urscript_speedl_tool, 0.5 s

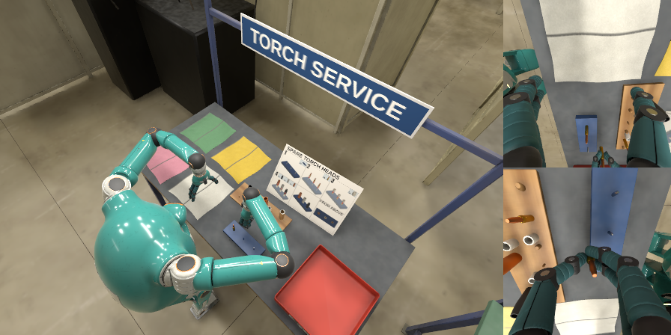R -16 1217 541, -6 100 -7, -66 -9 -75, 0, tips 0 -8 145, 12 5 145, -12 12 147. L -238 1178 701, 0 100 -2, 77 1 64, 126, tips 0 75 145, 12 -74 147, -12 -74 147. Base. Camera 2166, 0 82 58, 100 0 0

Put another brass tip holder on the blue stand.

speedl(in_tool([0.036, 0.081, 0.029, 0.02, -0.01, 0.05]), a=5) # right
rq_move(255) # right
set_thumb([0.000, 0.000, 0.000]) # right
set_index([0.000, 0.000, 0.000]) # right
set_middle([0.000, 0.000, 0.000]) # right
speedl(in_tool([0.000, 0.000, 0.000, 0.00, 0.00, 0.00]), a=5) # left
rq_move(0) # left
set_thumb([0.000, 0.000, 0.000]) # left
set_index([0.000, 0.000, 0.000]) # left
set_middle([0.000, 0.000, 0.000]) # left
set_base([0.000, 0.000, 0.000])
